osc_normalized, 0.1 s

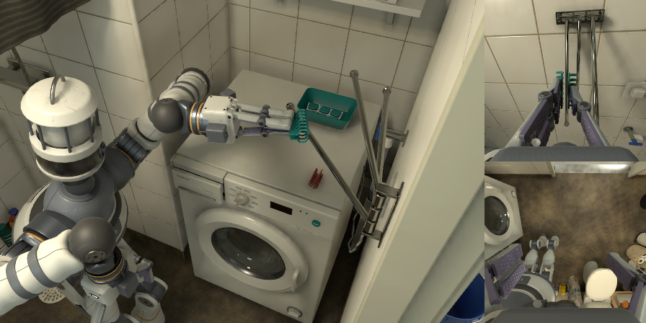R 345 -220 277, 0 0 -100, 0 -100 0, 120. L 523 117 533, 98 19 11, 10 4 -99, 14. Camera 713 -452 1071, -30 62 -73, 91 42 -1

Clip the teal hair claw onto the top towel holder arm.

[0.000, 0.000, 0.000, 0.000, 0.000, 0.000, -1.00, 0.082, 0.034, 0.014, 0.005, 0.000, -0.008, 0.86]
